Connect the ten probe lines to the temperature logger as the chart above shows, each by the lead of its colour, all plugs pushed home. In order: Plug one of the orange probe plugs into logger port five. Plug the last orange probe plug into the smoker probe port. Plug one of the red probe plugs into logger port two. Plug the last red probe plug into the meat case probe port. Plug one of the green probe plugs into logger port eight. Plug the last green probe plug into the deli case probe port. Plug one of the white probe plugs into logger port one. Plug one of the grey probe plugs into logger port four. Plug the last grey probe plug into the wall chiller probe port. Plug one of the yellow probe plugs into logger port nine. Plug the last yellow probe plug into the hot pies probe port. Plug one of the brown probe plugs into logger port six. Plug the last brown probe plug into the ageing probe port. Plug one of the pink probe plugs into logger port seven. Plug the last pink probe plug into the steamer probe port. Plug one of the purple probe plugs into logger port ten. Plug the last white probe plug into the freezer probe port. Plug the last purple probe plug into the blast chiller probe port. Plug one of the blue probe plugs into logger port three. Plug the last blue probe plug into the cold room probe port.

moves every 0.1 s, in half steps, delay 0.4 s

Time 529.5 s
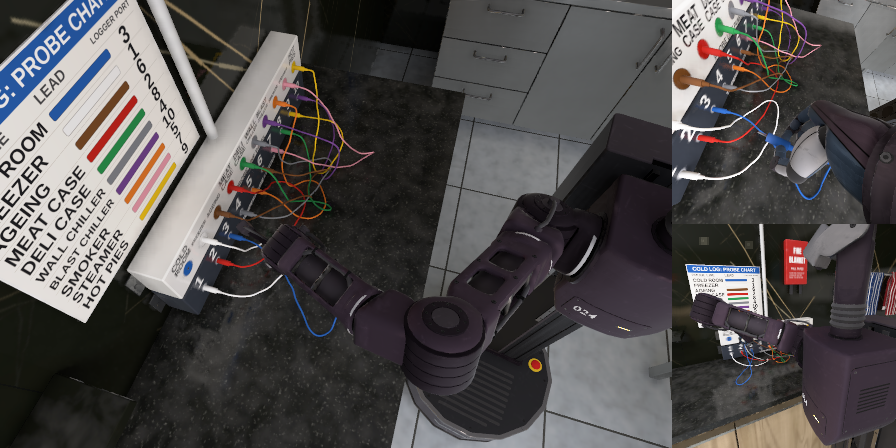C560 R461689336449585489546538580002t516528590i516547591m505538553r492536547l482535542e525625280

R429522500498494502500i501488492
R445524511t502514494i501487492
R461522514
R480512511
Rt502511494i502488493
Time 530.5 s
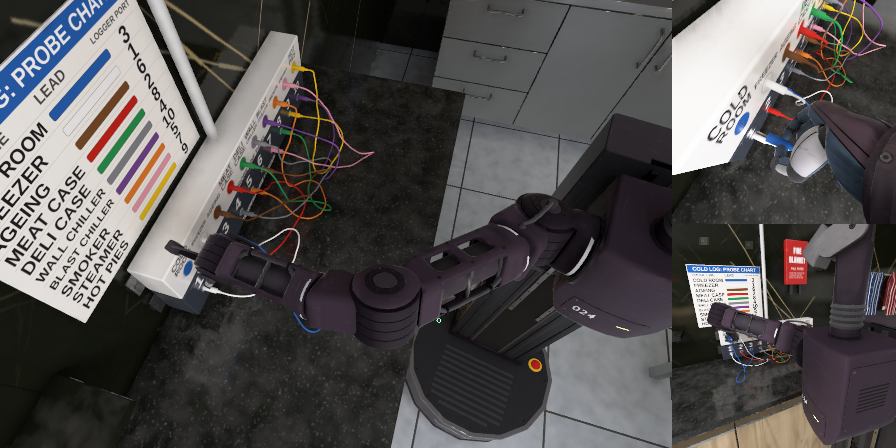C560 R432692328451583473527544586001t516529590i515547591m505538553r492536547l482535542e511634294

hold
hold
hold
hold
hold
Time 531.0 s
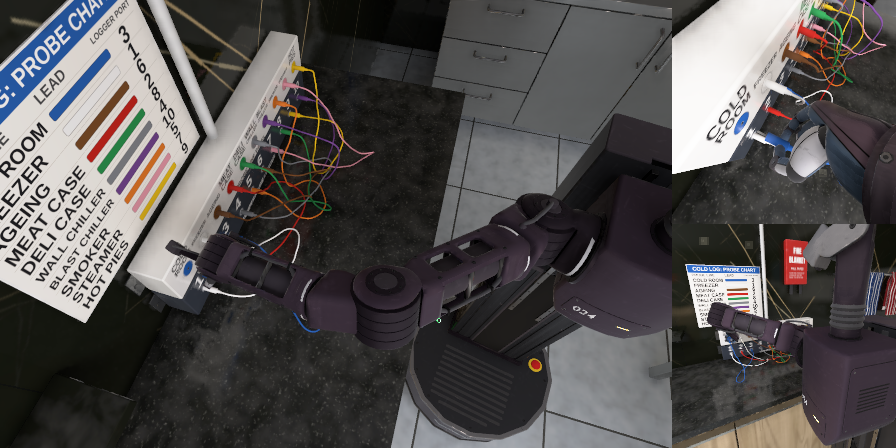C560 R433692328451583473527544586002t516528591i516547591m505538552r492536547l482535542e511634294

R504498501
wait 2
R491496507500496502500
R480496513500492502500e483502530
R480496513e483504529
R486498508e488504522
R493498505
R493496503
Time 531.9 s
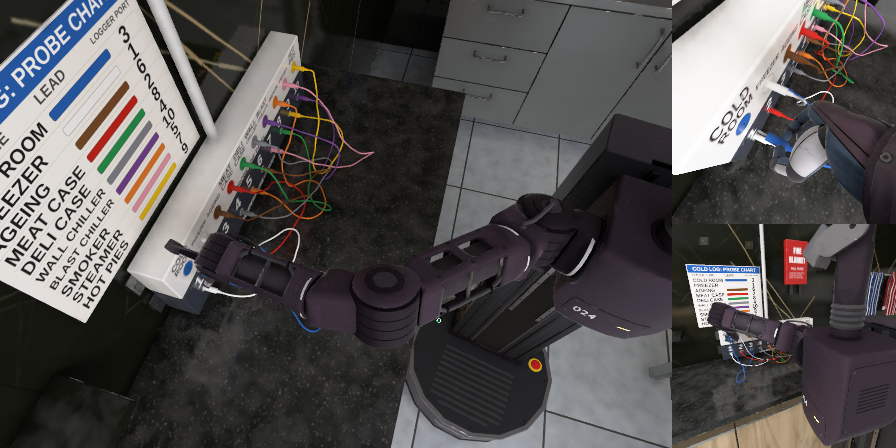C560 R431692329451583472525544586002t516528591i515547591m505538552r492536547l482535542e511634295

R493498503
R495498503
hold
hold
hold
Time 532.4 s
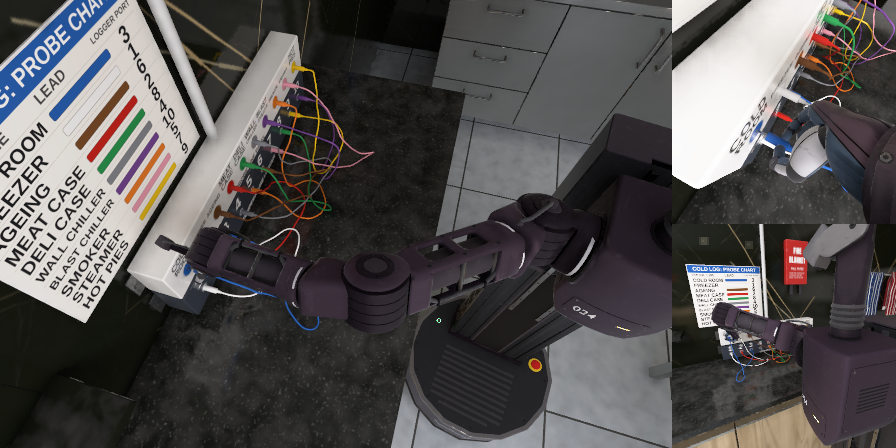C560 R427692331452583471524544587002t516528591i515547591m505538552r492536547l482535542e508635299

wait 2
Rt501510495i502492495m500500501
R500498500502500502500i502491495
R496498501503508509500t501511495
R492498501504514515500t501511495i501489494
R488498500504514511500t502513493i501487491
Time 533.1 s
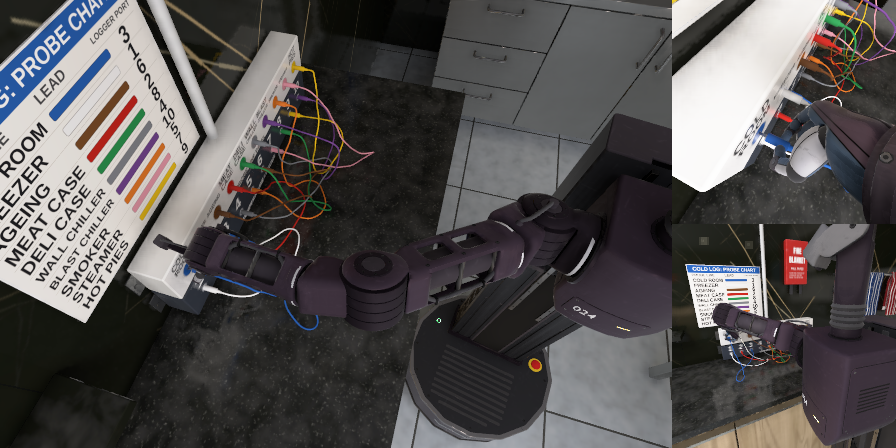C560 R427692331452583471524544587002t516528591i516547591m505538552r492536547l482535542e507635300

R486498502501510504500t503515492i502485490
R483500503500508500500t504517491i504484489
R485498506500506498500t503518489i504482487
R485498506t504520488i505480485
R483500505500500500500
